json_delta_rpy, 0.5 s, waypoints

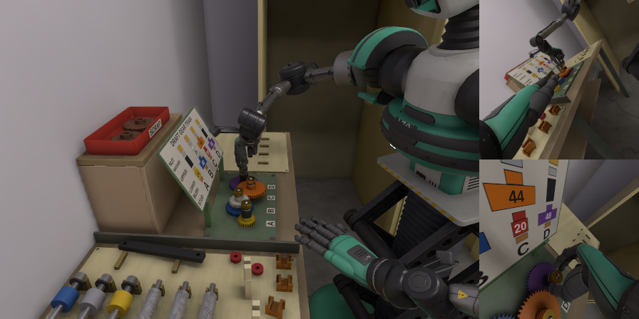R 425 -310 78, 1 0 -100, -4 -100 0, 32, tips 14 20 124, 23 67 125, 7 67 126, -10 41 61, -22 40 55. L 318 108 50, 15 -44 -88, -31 83 -47, 30, tips 55 -104 74, 27 -144 97, 4 -153 102, -17 -145 98, -40 -122 85. Base. Camera 578 510 547, -15 -87 -47, -98 19 -3

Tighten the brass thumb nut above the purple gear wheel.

{"right": {"position": {"x": -0.9, "y": 3.5, "z": -0.2}, "rotation": {"roll": 0.1, "pitch": 0.1, "yaw": 42.9}, "thumb": {"thumb_x": 0.7, "thumb_y": 2.2, "thumb_z": 0.9}, "index": {"index_x": 0.0, "index_y": 1.7, "index_z": 1.0}, "middle": {"middle_x": -1.0, "middle_y": 3.4, "middle_z": 0.0}, "ring": {"ring_x": 0.0, "ring_y": 0.0, "ring_z": 2.4}, "little": {"little_x": 0.9, "little_y": -1.0, "little_z": 2.5}}, "left": {"position": {"x": 0.0, "y": 0.1, "z": 0.0}, "thumb": {"thumb_x": 0.3, "thumb_y": -0.3, "thumb_z": -0.8}, "index": {"index_x": 0.6, "index_y": 0.8, "index_z": 0.4}, "middle": {"middle_x": -0.1, "middle_y": 0.6, "middle_z": -0.4}, "ring": {"ring_x": -0.1, "ring_y": -0.1, "ring_z": -0.1}}}
